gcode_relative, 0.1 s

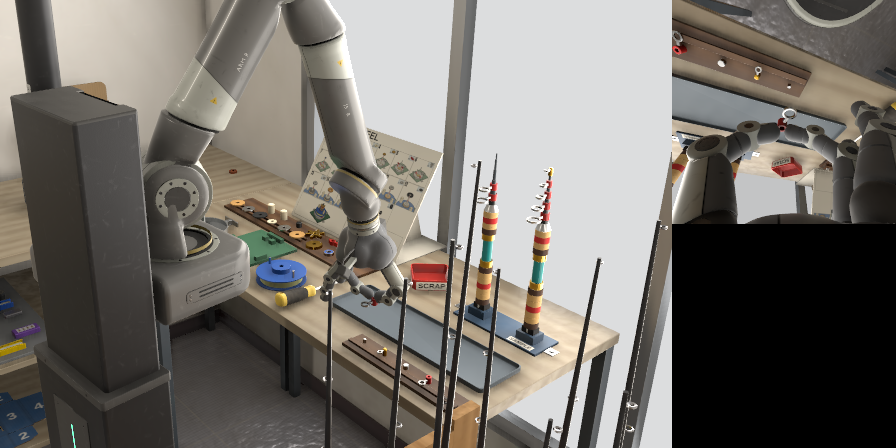R 425 -132 108, 25 5 -97, -20 98 0, 5, tips 0 -17 158, 30 96 176, 0 11 160, -30 98 175. Base. Camera -612 -1038 856, 66 64 -39, 70 -71 1

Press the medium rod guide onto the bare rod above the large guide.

G91 G1 X7.6 Y-3.8 Z12.5 A0.0 B0.0 C0.0 S0.0
